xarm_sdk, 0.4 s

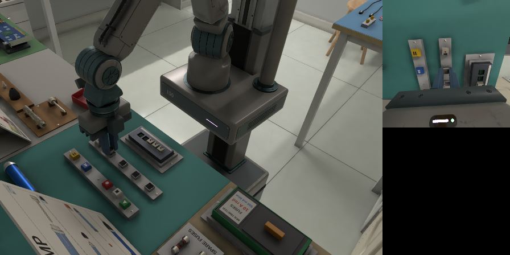R 519 99 36, 1 0 -100, -100 -9 -1, 13. Camera 783 598 610, -55 -49 -67, -71 70 7
arm.set_servo_cartesian([518.8, 99.4, 36.2, -179.7, -0.2, -85.1])
arm.set_gripper_position(101)

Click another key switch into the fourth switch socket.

arm.set_servo_cartesian([485.6, 107.8, 56.6, -179.6, -0.2, -85.9])
arm.set_gripper_position(55)
